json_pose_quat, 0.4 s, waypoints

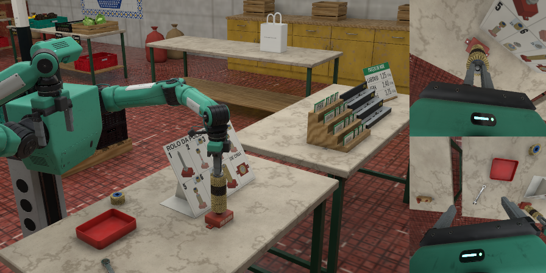R 407 -412 462, 0 0 -100, 0 100 0, 110. L 744 1 213, 0 0 -100, -12 99 0, 16. Base. Camera 1284 -1365 919, -37 86 -36, 92 38 -3
{"right": {"position": [0.407, -0.412, 0.462], "rotation": [0.001, 0.000, -1.000, -0.001], "gripper": 0.110}, "left": {"position": [0.744, 0.001, 0.213], "rotation": [0.002, 0.062, -0.998, -0.001], "gripper": 0.016}, "base": [0.000, 0.000, 0.000]}

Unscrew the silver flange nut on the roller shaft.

{"right": {"position": [0.407, -0.411, 0.463], "rotation": [0.001, 0.000, -1.000, 0.000]}, "left": {"position": [0.744, 0.002, 0.213], "rotation": [0.001, 0.506, -0.863, -0.001], "gripper": 0.000}}
